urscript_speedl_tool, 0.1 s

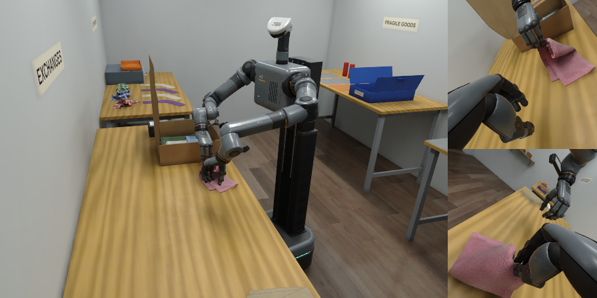R -69 729 1507, 2 100 -9, 25 -9 -96, 0, tips 16 33 123, 24 49 124, 6 48 125, -13 48 121. L -26 704 1249, 0 100 0, 71 0 -70, 30, tips 17 -23 124, 26 -70 125, 6 -70 125, -15 -70 121. Base. Camera 860, 1 41 91, 100 -1 0

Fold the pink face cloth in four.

speedl(in_tool([-0.001, -0.009, -0.002, 0.00, 0.00, 0.00]), a=5) # right
rq_move(255) # right
set_thumb([0.000, 0.000, 0.000]) # right
set_index([0.000, 0.000, 0.000]) # right
set_middle([0.000, 0.000, 0.000]) # right
set_ring([0.000, 0.000, 0.000]) # right
speedl(in_tool([0.000, 0.000, 0.000, 0.00, 0.00, 0.00]), a=5) # left
rq_move(174) # left
set_thumb([0.000, 0.000, 0.000]) # left
set_index([0.000, 0.000, 0.000]) # left
set_middle([0.000, 0.000, 0.000]) # left
set_ring([0.000, 0.000, 0.000]) # left
set_base([0.000, 0.000, 0.00])
